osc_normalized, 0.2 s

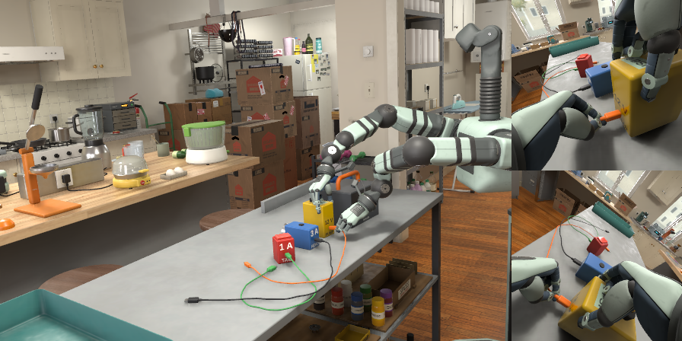R 617 64 100, -14 20 -97, 76 66 3, 40, tips 4 1 103, 12 67 108, 5 40 56, -9 37 47. L 576 90 30, 47 -36 -81, -60 -80 1, 0, tips 10 -43 99, 15 -39 103, 6 -38 53, -9 -36 47. Base. Camera 743 1673 573, 6 -98 -20, -100 -5 -7

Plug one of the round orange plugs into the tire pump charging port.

[0.001, 0.002, 0.000, 0.000, 0.000, 0.000, 0.35, -0.050, -0.217, 0.043, -0.017, 0.149, 0.033, -0.001, 0.004, 0.006, 0.000, 0.000, 0.000, 0.000, 0.003, -0.001, 0.000, 0.000, 0.000, 1.00, -0.018, 0.133, 0.074, -0.030, -0.141, 0.096, 0.000, 0.003, 0.026, 0.000, 0.005, 0.017, 0.000, 0.000, 0.000]
